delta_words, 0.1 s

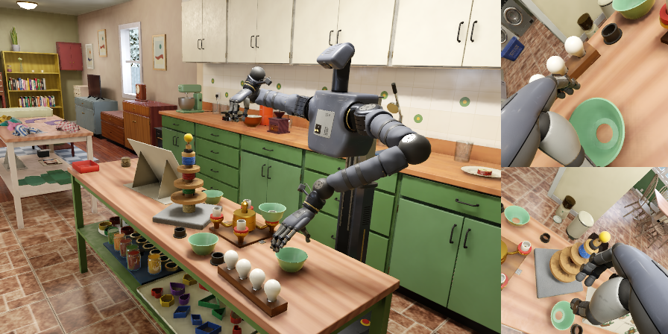R -40 221 1683, 0 100 0, -79 0 -61, 25, tips 15 27 125, 24 66 125, 6 67 125, -10 41 66, -22 39 59. L 159 580 1168, -1 100 0, 90 1 44, 96, tips 15 23 117, 21 -117 118, 4 -117 119, -12 -118 115, -29 -114 94. Base. Camera 663, 1 26 97, 100 -3 0

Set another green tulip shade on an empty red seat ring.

R right 0 close 1t500500500i500500500m500500500r500500500l500500500 L right 2 down 4 near 11 tipaway 0t500500500i500501499m500500500r500500500l500500500 B500500500
